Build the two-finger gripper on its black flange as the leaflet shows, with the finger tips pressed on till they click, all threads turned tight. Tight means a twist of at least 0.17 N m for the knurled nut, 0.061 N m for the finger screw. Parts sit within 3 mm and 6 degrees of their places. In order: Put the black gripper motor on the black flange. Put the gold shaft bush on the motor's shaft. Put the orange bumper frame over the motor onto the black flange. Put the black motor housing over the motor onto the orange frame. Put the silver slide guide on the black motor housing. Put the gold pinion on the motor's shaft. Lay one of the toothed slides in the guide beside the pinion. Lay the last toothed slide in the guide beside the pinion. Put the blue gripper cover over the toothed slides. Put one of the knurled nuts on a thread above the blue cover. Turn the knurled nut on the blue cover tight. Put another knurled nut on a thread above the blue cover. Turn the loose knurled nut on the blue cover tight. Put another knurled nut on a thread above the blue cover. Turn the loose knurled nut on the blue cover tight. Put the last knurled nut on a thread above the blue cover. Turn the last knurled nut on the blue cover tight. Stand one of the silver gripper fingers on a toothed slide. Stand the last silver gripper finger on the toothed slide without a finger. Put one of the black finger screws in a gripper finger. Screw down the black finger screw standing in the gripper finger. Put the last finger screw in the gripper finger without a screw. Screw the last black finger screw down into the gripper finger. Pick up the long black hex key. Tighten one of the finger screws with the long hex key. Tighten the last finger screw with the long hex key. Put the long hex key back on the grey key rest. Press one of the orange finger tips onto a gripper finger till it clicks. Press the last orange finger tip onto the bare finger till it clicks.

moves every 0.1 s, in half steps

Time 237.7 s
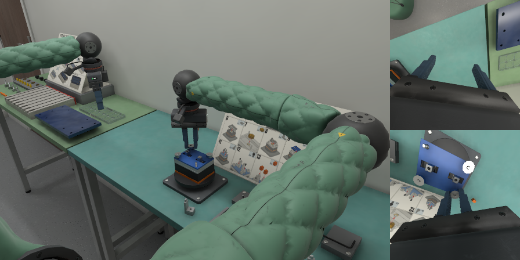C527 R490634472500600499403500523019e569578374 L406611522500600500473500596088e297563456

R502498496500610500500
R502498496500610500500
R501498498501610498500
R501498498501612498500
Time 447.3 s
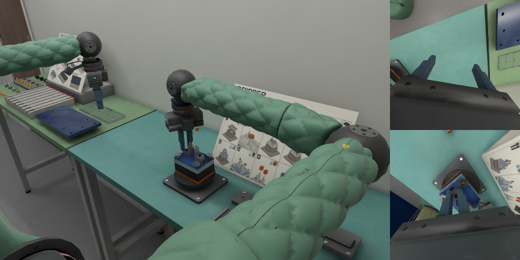C527 R486632466500600500595500531013e570585372 L406611522500600500473500596088e297561456

R498496495500410500500
R497496494500392500500
R498496492500396500487
R499496493500428500500
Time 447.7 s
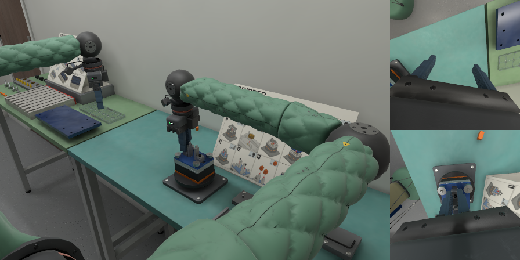C527 R485632466501600500550500586013e571583372 L406611522500600500473500596088e297561456

R500498496500472500500
hold
R499498497500502500500
R501498498500532500500
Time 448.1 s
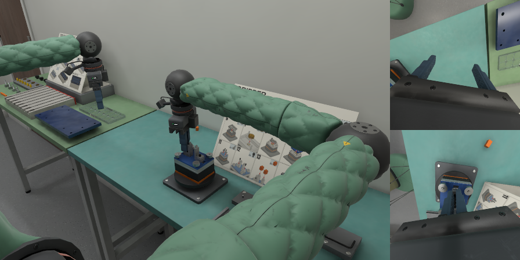C527 R485631465501600500540500592007e571583372 L406611522500600500473500596088e297561456

R503498499502572501500
R503498499502594501500e494504506
R503498499500596500510
R503498499500568500505
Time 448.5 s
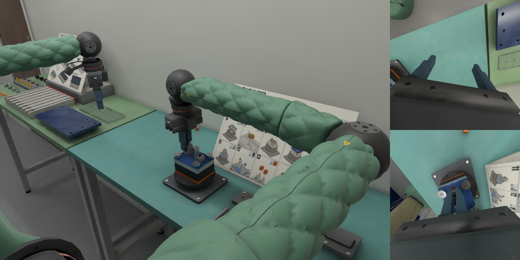C527 R486631466500600500580499560007e571583372 L406611522500600500473500596088e297561456

R501498498500526500500
hold
hold
hold
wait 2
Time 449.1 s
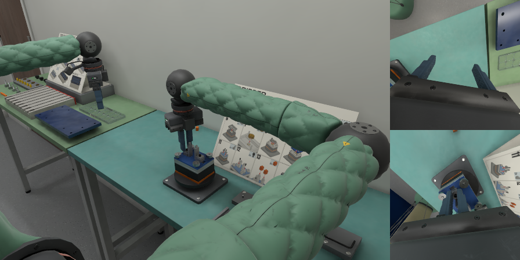C527 R486632466501600500591500542012e571583372 L406611522500600500473500596088e297561456

R500488496
R500474496
R499460497
R502450496
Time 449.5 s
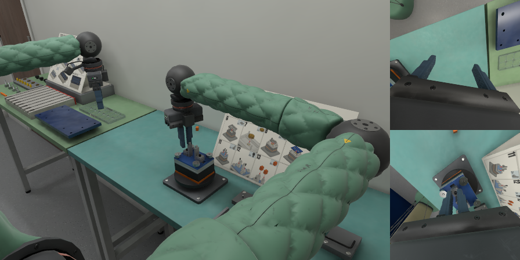C527 R486627466501600500591500542012e571581373 L406611522500600500473500596088e297561456

R507442492500506500500
R512440486501514498503
R525456475503524495500
R539474462504536493500
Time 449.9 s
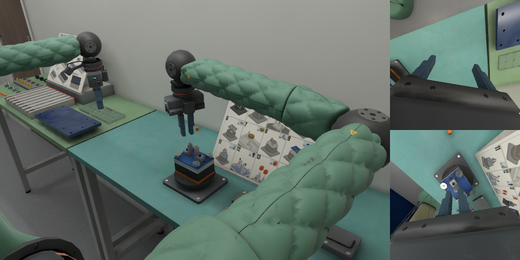C527 R489616463502600501594497533015e573575370 L406611522500600500473500596088e297561456

R556494449506554489500
R564512437507566488500
R575524427509574487500
R582532422515582485500
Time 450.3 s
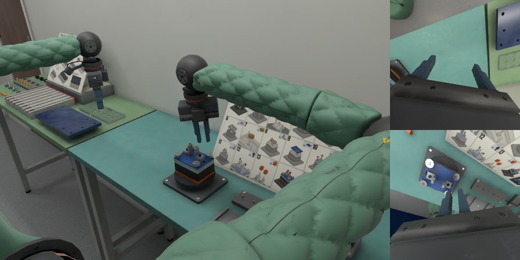C527 R502618451512599503598489486015e583575358 L406611522500600500473500596088e297561456

R584536418518586485500
R584538418521586487500
R584538418523584487500
R584536418525582488500
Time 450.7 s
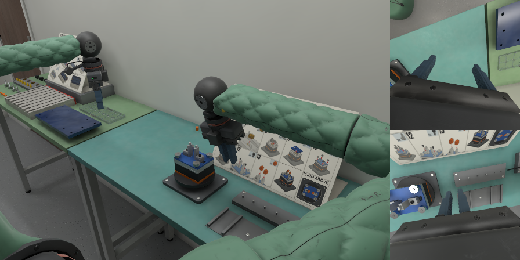C527 R521627434525597507569487429015e594579339 L406611522500600500473500596088e297561456

R587536418529584489500e537524408
R587536418532584488500
R585536417535582490500
R584536418537580491500
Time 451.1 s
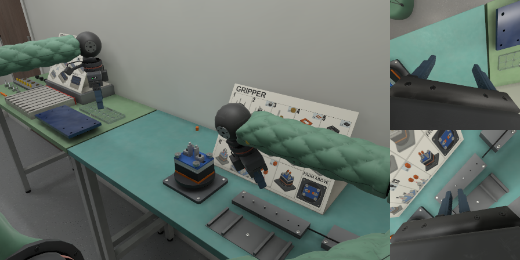C527 R539635417538592510513506401015e602585316 L406611522500600500473500596088e297561456

R584536418539578492500
R583538420542576491500e516526397
R575536427541568493500
R563532439535558494500
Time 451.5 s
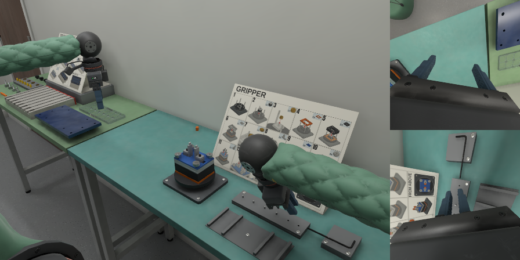C527 R557643401549586513461535415015e606590293 L406611522500600500473500596088e297561456

R550530450530544496500
R539526462523532496500
R522518476513520498500e498526471
R509510489507510499500e495534488
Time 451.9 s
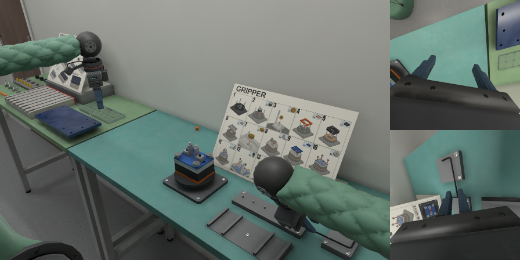C527 R565649393555583514443549434015e605595280 L406611522500600500473500596088e297561456

R503504495
hold
hold
R499498497
hold
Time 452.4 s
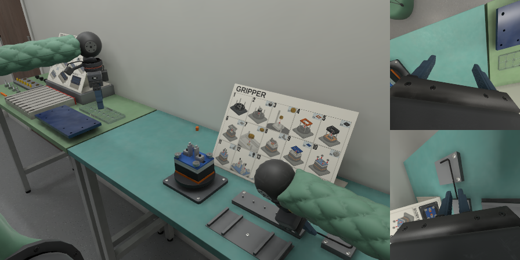C527 R566650392555582514442550436015e605597279 L406611522500600500473500596088e297561456

hold
hold
R498498499
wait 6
R509510500
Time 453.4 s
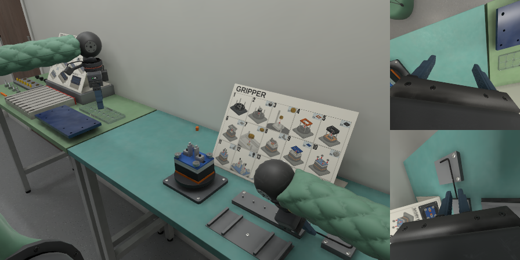C527 R566650392555582514442550436015e605597279 L406611522500600500473500596088e297561456

R517522502
R518524501
R516520500
R513516501
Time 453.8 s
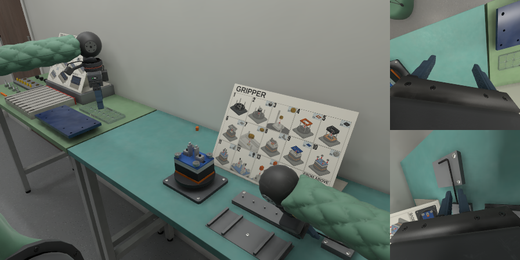C527 R569655393555582514442550436015e605599278 L406611522500600500473500596088e297561456

R511514501
R505508498
hold
hold
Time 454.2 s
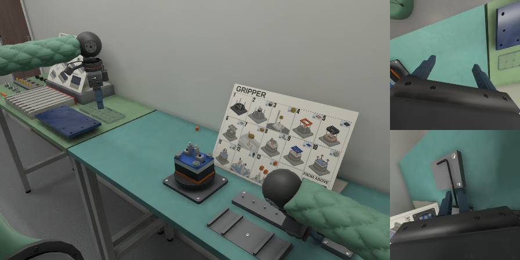C527 R571658393555582514442550436015e605599277 L406611522500600500473500596088e297561456

R499498497500500500485
hold
hold
hold
hold
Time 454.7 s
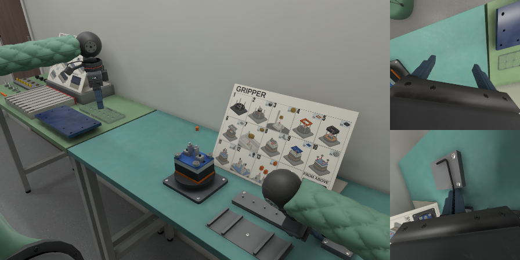C527 R571658393555582514442550436003e605599277 L406611522500600500473500596088e297561456

hold
R500488500
R500480500
R495474504495492502500
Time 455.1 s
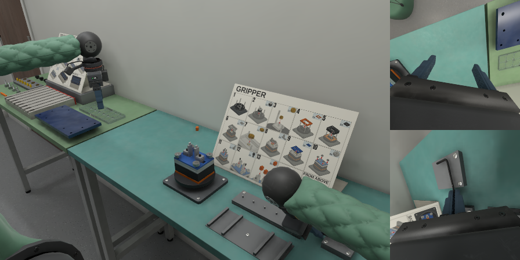C527 R571656394555582514442550436003e605599277 L406611522500600500473500596088e297561456

R490472510489482503500
R482468520483468506500
R475466529479456509500
R467468539474440511500e503478540
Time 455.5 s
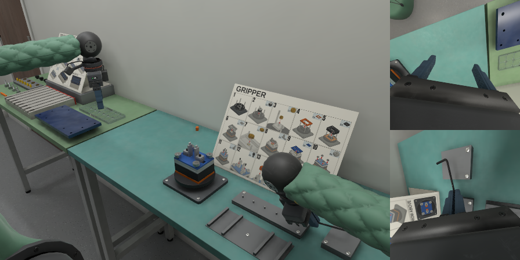C527 R567650398548586516456539419003e605596281 L406611522500600500473500596088e297561456

R459474546471428511500
R456474551474418511500
R453476552475414512500
R454474555480412512500e499484547
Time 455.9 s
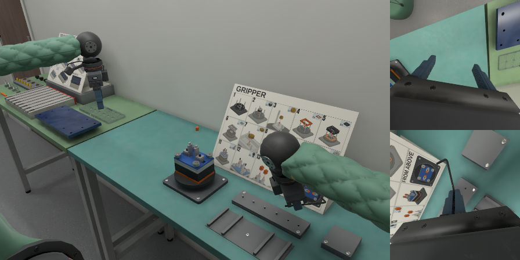C527 R558645409530593520508518402003e606592289 L406611522500600500473500596088e297561456

R455474553484410509500e499482547
R455472553491408509500
R453474552493410508500
R453472552499410506500
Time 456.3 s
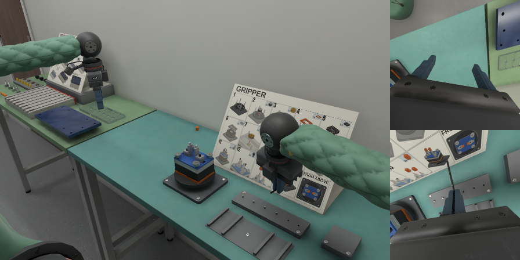C527 R547640421509597524567512427003e605589298 L406611522500600500473500596088e297561456

R455472553504410505500e494496545
R456472551510408503500
R455472553514410503500
R456474551519412503500
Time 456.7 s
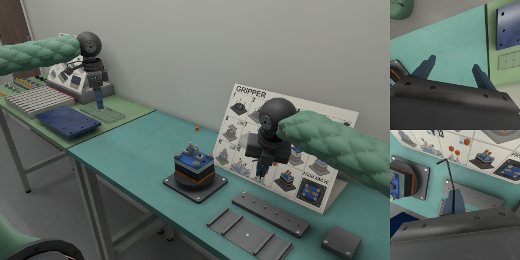C527 R538634433489595528598516485003e604588306 L406611522500600500473500596088e297561456

R453470552524410502500
R456470551528414499500e488514546
R455470553532414500500
R456470551537416500500
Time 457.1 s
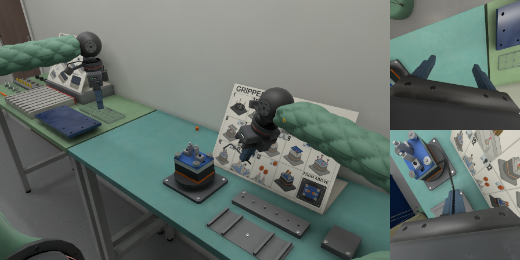C527 R529629443471590532589514544003e602591314 L406611522500600500473500596088e297561456

R457472549539418499500
R456468551545422497500
R457468549549426498500
R457470549554428498500
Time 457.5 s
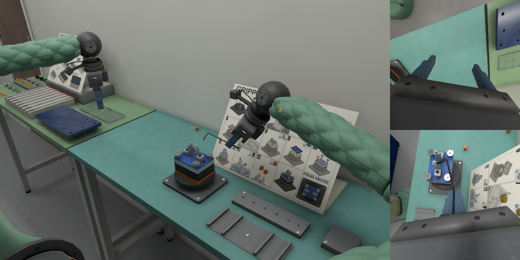C527 R518622456449579535541487590003e598598323 L406611522500600500473500596088e297561456

R456470551559428496500e471548553
R456468551562432495500e468548553
R457466549565436495500
R458468548565442495500
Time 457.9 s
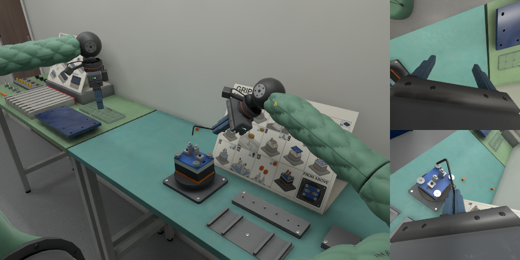C527 R508616468433564536493445584003e592607333 L406611522500600500473500596088e297560456

R461472545565448495500
R467482539557458495500
R475492529548468497500
R482504520535478499500
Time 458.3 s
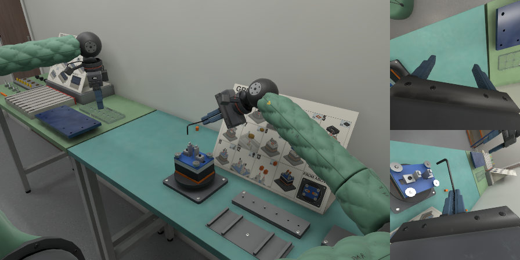C527 R501612477422551537468418548003e585618341 L406611522500600500473500596088e297560456

R486516513523486499500
R494522506513492498500
R498524499505498498500
R500520496
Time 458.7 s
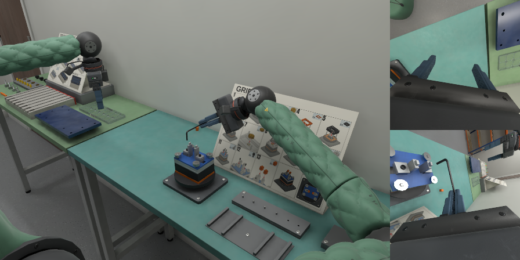C527 R499617479420548537465413536003e582624343 L406611522500600500473500596088e297560456

R500514496
R501506498
R501500498
hold
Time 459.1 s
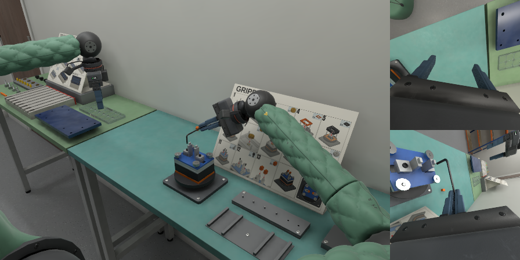C527 R499619479420548537465413536003e581625342 L406611522500600500473500596088e297560456

hold
hold
hold
R502496496
hold
hold
R500496496
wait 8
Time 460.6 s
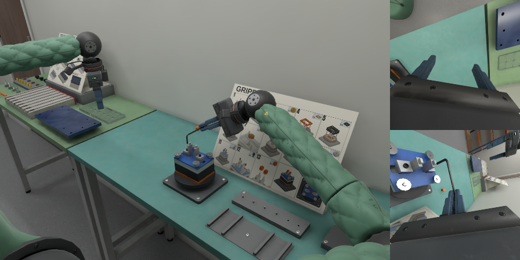C527 R499619479420548537465413536003e581625342 L406611522500600500473500596088e297560456

R500508496 Le516512509
R500518496503502499500
R501520498503504499500
R501512498
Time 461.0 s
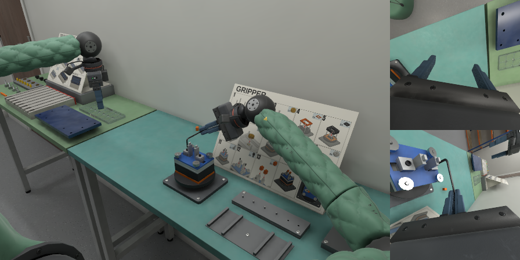C527 R499623479421548539465413535003e582627341 L406611522500600500473500596088e297562456

R500510496
R500506496
hold
R499502497
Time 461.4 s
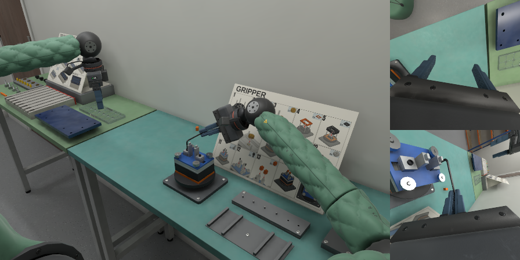C527 R499624479421547539466413536003e581628340 L406611522500600500473500596088e297562456

hold
hold
R499498497
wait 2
R500498496
